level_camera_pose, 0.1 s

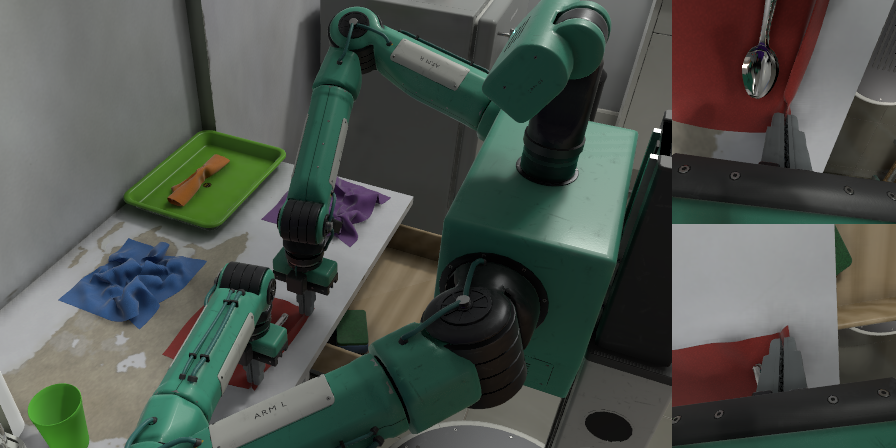R -49 923 906, 1 100 0, 91 0 -41, 2. L -131 923 743, 0 100 -1, 92 0 -40, 2. Base. Camera 1692, 0 62 78, 100 -1 0
R488731476501600500591500459002 L467731436500600499592500460002 B500500500

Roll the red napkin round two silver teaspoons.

R488731477501600501591500459003 L467731436500600499592500460003
